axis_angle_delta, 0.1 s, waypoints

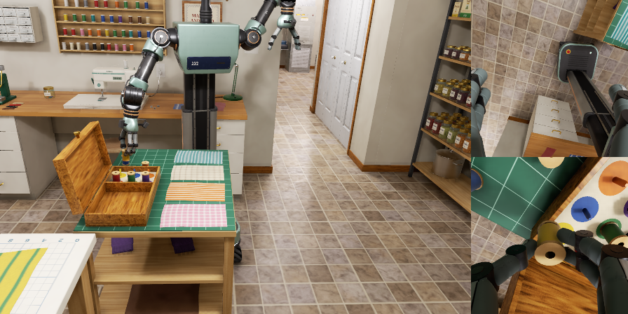R 516 -450 977, 9 -20 -98, 90 43 0, 21, tips 0 -21 145, 12 16 147, -12 18 147. L 314 326 1371, 0 0 -100, 0 -100 0, 126, tips 0 75 145, 12 -74 147, -12 -74 147. Base. Camera 2010 -467 1582, -87 29 -40, 30 95 3

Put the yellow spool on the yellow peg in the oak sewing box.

right position: 2.8 -2.1 0.0; rotation: -0.43 -0.69 -0.58 0.5; gripper: 0.7; thumb: 0.0 0.9 -0.3; index: 0.0 -0.7 -0.2; middle: 0.0 -0.8 -0.3
left position: 0.0 0.0 0.0
base: 0.0 0.0 0.0
